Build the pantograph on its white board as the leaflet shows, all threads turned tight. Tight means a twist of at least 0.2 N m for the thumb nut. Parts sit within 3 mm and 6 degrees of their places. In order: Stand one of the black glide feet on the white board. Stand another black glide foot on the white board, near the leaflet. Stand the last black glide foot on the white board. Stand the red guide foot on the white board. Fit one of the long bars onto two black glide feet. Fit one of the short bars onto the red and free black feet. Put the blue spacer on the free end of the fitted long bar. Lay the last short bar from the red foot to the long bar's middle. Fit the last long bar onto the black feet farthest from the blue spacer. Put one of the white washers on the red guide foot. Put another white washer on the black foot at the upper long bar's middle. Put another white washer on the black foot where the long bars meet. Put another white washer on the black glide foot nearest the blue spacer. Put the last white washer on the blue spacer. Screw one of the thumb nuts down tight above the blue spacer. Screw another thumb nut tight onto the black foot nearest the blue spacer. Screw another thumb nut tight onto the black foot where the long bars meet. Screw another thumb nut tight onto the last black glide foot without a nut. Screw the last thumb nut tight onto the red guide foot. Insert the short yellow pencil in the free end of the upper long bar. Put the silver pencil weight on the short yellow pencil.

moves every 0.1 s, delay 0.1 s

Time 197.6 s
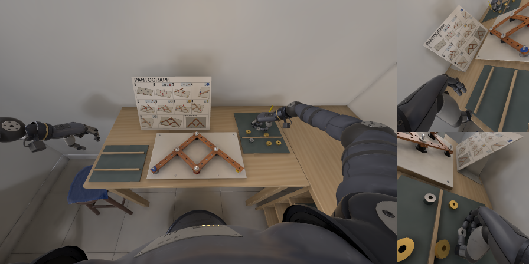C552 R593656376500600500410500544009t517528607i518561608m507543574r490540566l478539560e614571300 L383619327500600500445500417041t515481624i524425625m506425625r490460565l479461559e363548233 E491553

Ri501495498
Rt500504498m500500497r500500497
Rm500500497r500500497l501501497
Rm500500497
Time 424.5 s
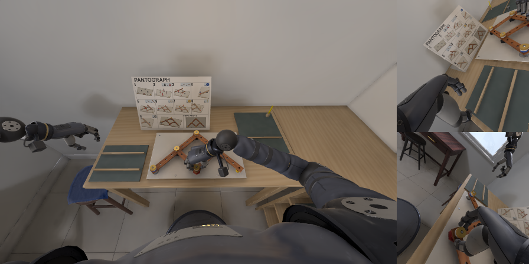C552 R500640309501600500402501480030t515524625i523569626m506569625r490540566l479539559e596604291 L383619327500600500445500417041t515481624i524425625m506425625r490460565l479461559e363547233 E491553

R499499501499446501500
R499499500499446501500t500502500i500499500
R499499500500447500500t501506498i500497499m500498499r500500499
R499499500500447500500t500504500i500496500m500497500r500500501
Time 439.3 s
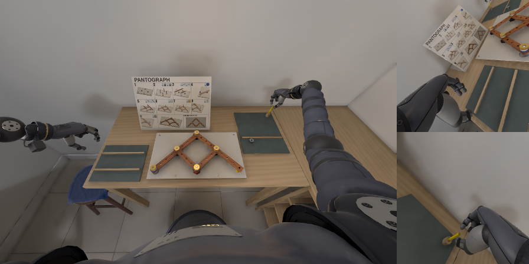C552 R615633404499600507479493597010t515529624i516564625m506543574r490540566l478539560e599589303 L383619327500600500444500417041t515481624i524425625m506425625r490460565l479461559e363547233 E491553

R500512500
R500506500
R500502500
hold
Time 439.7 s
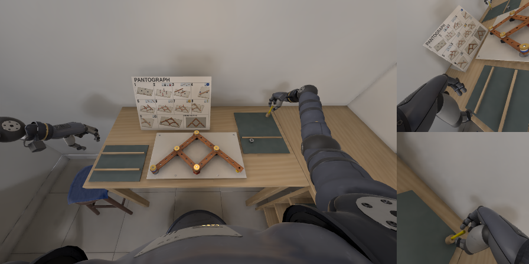C552 R615637404498600507479493597010t515529624i516564625m506543574r490540566l478539560e598589303 L383619327500600500444500417041t515481624i524425625m506425625r490460565l479461559e363547233 E491553

hold
Rt500505500i500497500
Ri500496500
Rt500505500
Rt500505500i500496500
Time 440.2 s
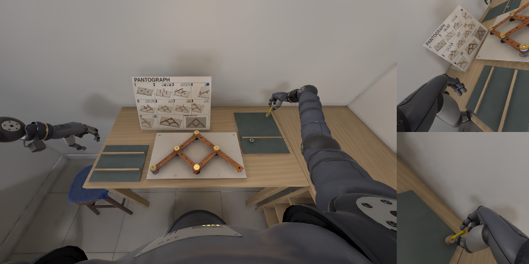C552 R615637404499600507479493597003t515534624i516561625m506543574r490540566l478539560e598589303 L383619327500600500445500417041t515481624i524425625m506425625r490460565l479461559e363547233 E491553

Rt500505500i500496500
Rt500505500i500496500
Rt500505500i501496500
Rt500502499i500498499
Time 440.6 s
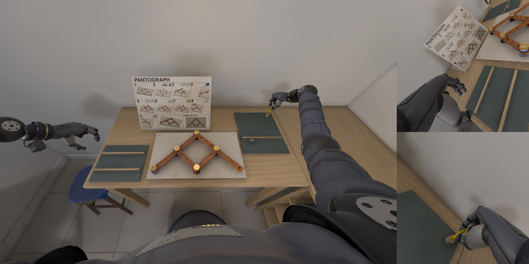C552 R615637404499600507479493597000t515538625i516558626m506543574r490540566l478539560e598589303 L383619327500600500445500417041t515481624i524425625m506425625r490460565l479461559e363547233 E491553

Rt501506498i501494498m500500498r500500498l501500499
Rt501508497i501491497m500500497r500500497l501500497
Ri501492497m500500497
Rt501509497m500500497r500500497l501500497
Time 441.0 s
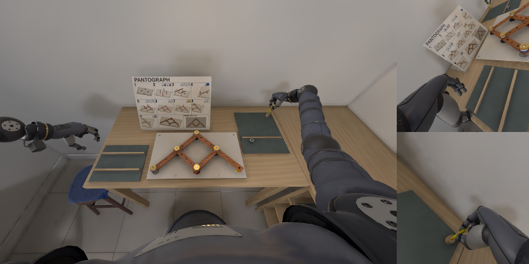C552 R615637404499600507479493597000t515538624i516557625m506543572r490540564l479539557e598589303 L383619327500600500445500417041t515481624i524425625m506425625r490460565l479461559e363547233 E491553

Rm500500497r500500497l501500498
Rm500500497l501500498
Rm500500497r500500497l500500498
R500499500
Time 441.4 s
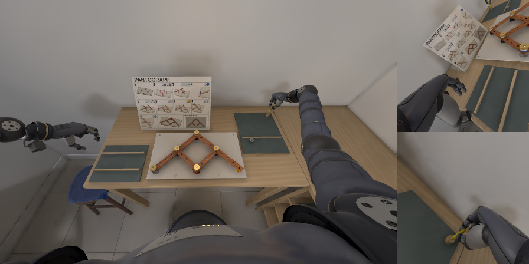C552 R615637404499600507479493597000t515539624i516557625m506544568r490540561l479540555e598589303 L383619327500600500444500417041t515481624i524425625m506425625r490460565l479461559e363547233 E491553

R500495500i501492498m500500497r500501497l500500498
R500490500
R500480499m500500497r500501498l500501498
R499470498
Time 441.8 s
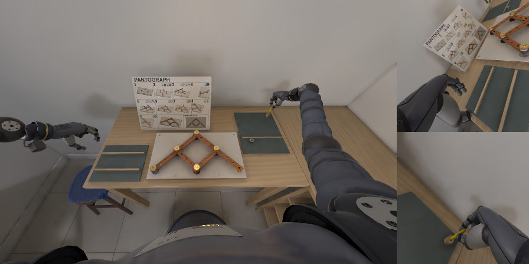C552 R615632404499600507479493597000t515539624i516557626m507544565r490541558l479540553e599589303 L383619327500600500445500417041t515481624i524425625m506425625r490460565l479461559e363547233 E491553

R495461493499498500500m500501498r500501498
R490457485499495500500
R482467473500492500500m500501498r499501499l500501499
R474482463500489500500
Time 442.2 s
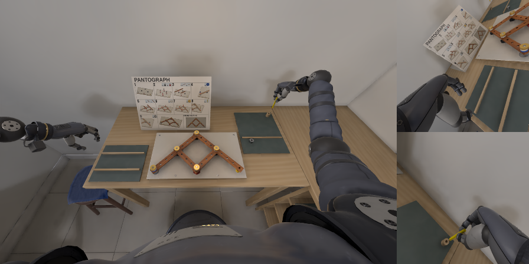C552 R610615397499600507472493596000t515539624i516557626m507545563r490542556l478541552e605590297 L383619327500600500444500417041t515481624i524425625m506425625r490460565l479461559e363547233 E491553

R470494458499487501500
R470501456499486501500r500502499
R469504456499486501500
R469504456499486501500
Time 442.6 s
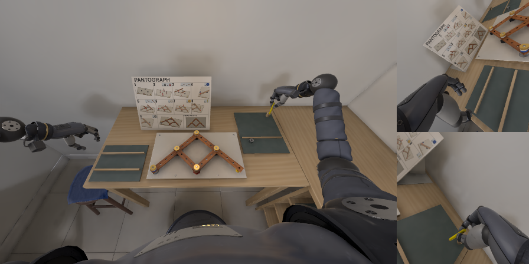C552 R597614378498600506454493588000t515539624i516557626m507545562r490543556l478541551e609599283 L383619327500600500444500417041t515481624i524425625m506425625r490460565l479461559e363547233 E491553

R469503456499486501500
R470503456499486501500
R470503456499486500500e501513474
R469503456499487500500
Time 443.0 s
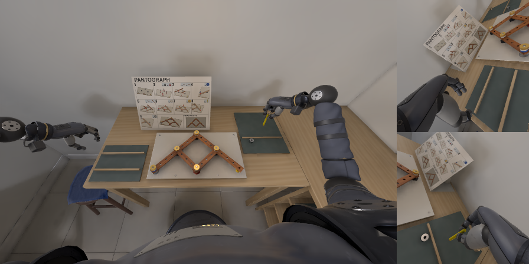C552 R583615359497600505436494577000t515539624i516557626m507545562r490543556l478541551e611605270 L383619327500600500444500417041t515481624i524425625m506425625r490460565l479461559e363547233 E491553

R469503456499487501500
R469503456499486501500
R469503457499486501500
R469503457499486501500
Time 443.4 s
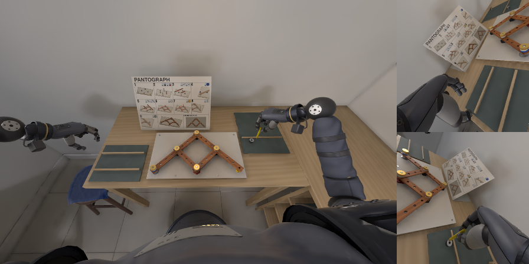C552 R570616339496600504422494562000t515539624i516557626m507545562r490543556l478541551e611608259 L383619327500600500444500417041t515481624i524425625m506425625r490460565l479461559e363547233 E491553

R470504456500486501500
R470503456500486501500e494508477
R470503457499487501500
R471504460499488501500
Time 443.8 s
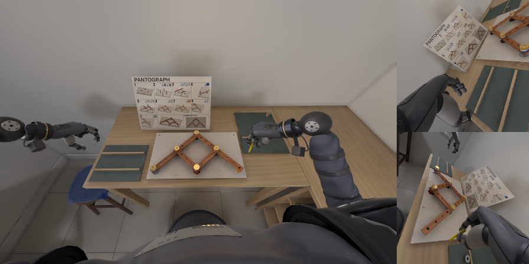C552 R556618320494600503411494545000t515539624i516557626m507545562r490543556l478541551e610611249 L383619327500600500444500417041t515481624i524425625m506425625r490460565l479461559e363547233 E491553

R478505470500490501500
R486505480500494501500
R493505490499497500500
R498504496
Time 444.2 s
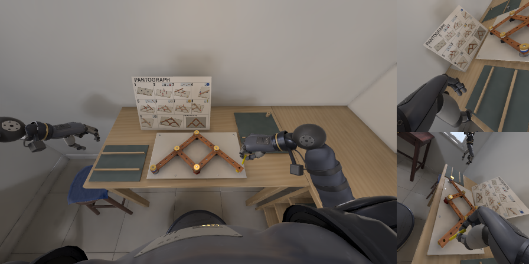C552 R549620310494600503407493535000t515539624i516557626m507545562r490543556l478541551e609612244 L383619327500600500444500417041t515481624i524425625m506425625r490460565l479461559e363547234 E491553

R500503499
R500502500
hold
hold
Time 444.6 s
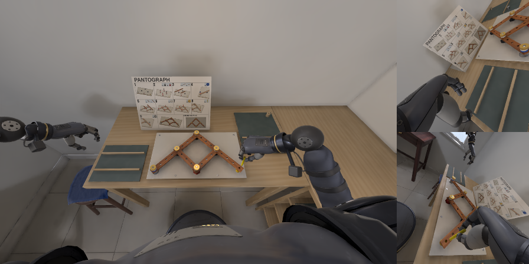C552 R549621310494600502407493535000t515539624i516557626m507545562r490543556l478541551e609613243 L383619327500600500444500417041t515481624i524425625m506425625r490460565l479461559e363547233 E491553

hold
Rt501507498i502491497
R500500500
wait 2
R501506501500500503500
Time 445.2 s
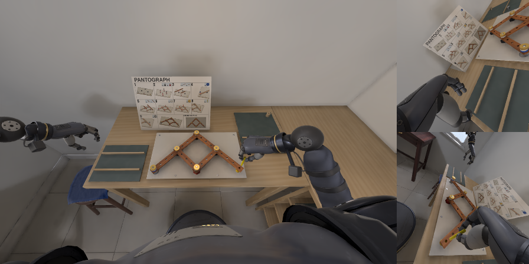C552 R549621310494600502407493535000t515538624i517556625m507545562r490543556l478541551e609613243 L383619327500600500444500417041t515481624i524425625m506425625r490460565l479461559e363547233 E491553

R503512502499500505500t501506498i500495498m500500501r500499501
R503512502499500504500t501504499i500497499m500499503r500499502l501500502
R501510501m500499504r500499503l501499502
R500507500r500499503l501499503
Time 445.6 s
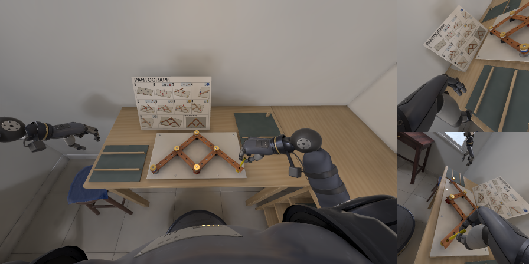C552 R550625310488599501407489535000t515538625i516557625m507544564r490542557l478541552e607614239 L383619327500600500445500417041t515481624i524425625m506425625r490460565l479461559e363547233 E491553

R500506500m500500502
R500506500
R500505500
Re496503498
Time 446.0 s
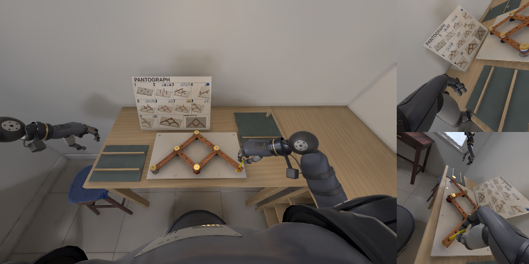C552 R550628310489599501407489535000t515538625i516557625m507544567r490542559l479540554e606614238 L383619327500600500445500417041t515481624i524425625m506425625r490460565l479461559e363547233 E491553

hold
R500500500
hold
hold
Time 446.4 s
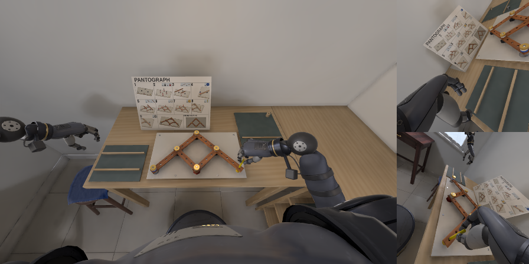C552 R550628310489599501407489535000t515538625i516557625m507544567r490542560l479540554e605615237 L383619327500600500445500417041t515481624i524425625m506425625r490460565l479461559e363547233 E491553

R500502499
R500505499
R500506499500500501500
R500506500
R500507500
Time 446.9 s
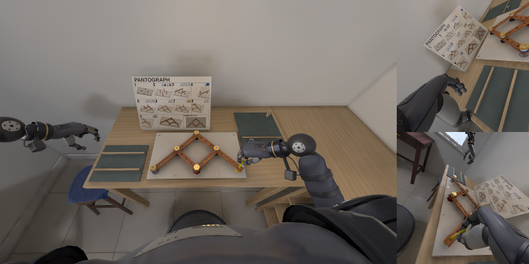C552 R550631310488599501407488535000t515538625i516557625m507544567r490542560l479540554e605615236 L383619327500600500444500417041t515481624i524425625m506425625r490460565l479461559e363547233 E491553

R500508500
R500507500
R500506500
R500504500
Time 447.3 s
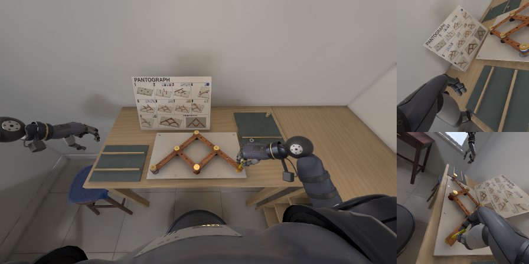C552 R550634310488599501407488535000t515538625i516557625m507544567r490542560l479540554e604615234 L383619327500600500444500417041t515481624i524425625m506425625r490460565l479461559e363547233 E491553

R500503500
hold
hold
hold
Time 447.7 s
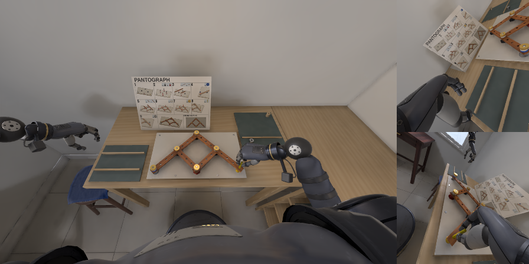C552 R550635310488599501407488535000t516538625i516557625m507544567r490542560l479540554e604615234 L383619327500600500444500417041t515481624i524425625m506425625r490460565l479461559e363547233 E491553

Rt500502499i500498499
Rt499500500i500499500
Rt500498500i500502500
Rt500497500i500503500
Rt501496500i500504500
Rt500491500i499508500m500500502r500499502l500500501
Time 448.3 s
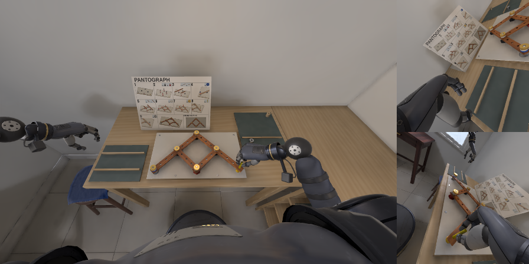C552 R550635310488599501407488535001t515536625i516559625m507544567r490542560l479540554e604615234 L383619327500600500444500417041t515481624i524425625m506425625r490460565l479461559e363547233 E491553

Rm500499503r500498503l500500502
Rm500499505r500499505l500500503
Rt500497500m500499504
Rr500500502
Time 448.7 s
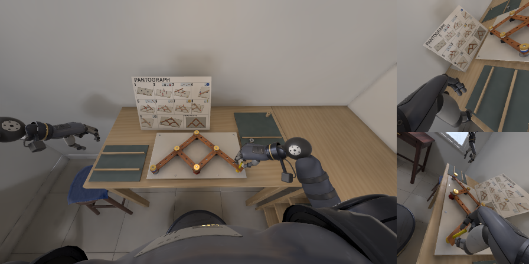C552 R550635310488599501407488535012t515528625i515566625m507543571r490540563l479540557e604615234 L383619327500600500444500417041t515481624i524425625m506425625r490460565l479461559e363547233 E491553

Rm500500502r500500502l500500501
hold
Rl500499501
Rm499501501
Rl500499501
R500498500
R500495500
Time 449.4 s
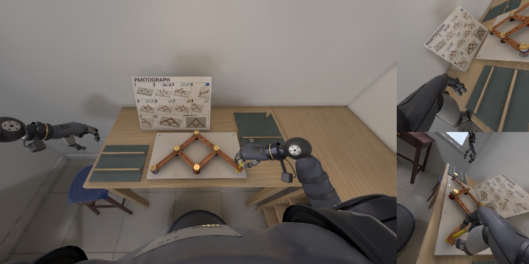C552 R550634310488599501407488535013t515527625i515567625m506544574r490540566l478539559e604615234 L383619327500600500445500417041t515481624i524425625m506425625r490460565l479461559e363547233 E491553

R500492500l501500501
R500490500
R500492500
hold
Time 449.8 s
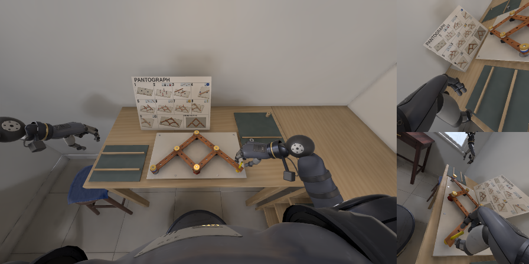C552 R550631310488599501407488535013t515527625i515567625m506544574r490540566l479539560e605615236 L383619327500600500445500417041t515481624i524425625m506425625r490460565l479461559e363547233 E491553

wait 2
Rt500499500i500502500m500500501
Rt500491501i500511502m500501509
Rt500477502i502524502m499514535
Rt500468499i506532499m498537547
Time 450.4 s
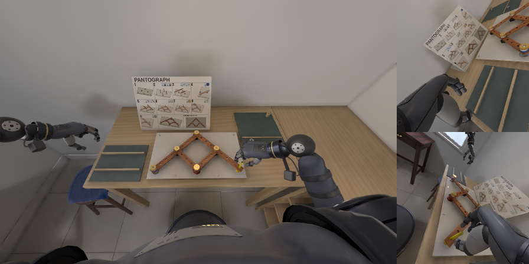C552 R550631310488599501407488535028t515518626i516579628m506544587r490540566l479539560e605615236 L383619327500600500444500417041t515481624i524425625m506425625r490460565l479461559e363547233 E491553

Rt500471497i506526497m499557539
Rt500481497i506516497m501544518
Rm502529503
Rm502512499
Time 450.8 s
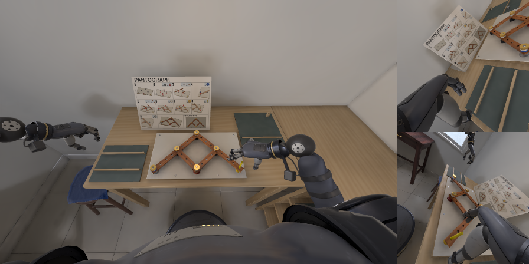C552 R550631310488599501407488535096t515488623i523605625m505599626r490540566l479539560e605615236 L383619327500600500444500417041t515481624i524425625m506425625r490460565l479461559e363547233 E491553

hold
R501497501500499500500t500510502i500491501m500490500
R503492504500498499500t500516501i500488501m500488500
R508491512500496499500t500515501i500488500m500488500
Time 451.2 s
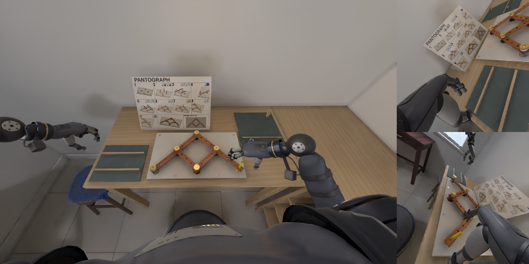C552 R550629311488599501407489534085t515496625i523596626m506597625r490540566l479539560e606614238 L383619327500600500444500417041t515481624i524425625m506425625r490460565l479461559e363547234 E491553

R515494524501492498500t500511500i501491500m500488500
R521498534501489497500t500512500i501490500m500488500e510492540
R524500540501487497500t500513500i500489500m500488500e508490545
R526501542501486497500t500512500i500490500m500488500e507487546
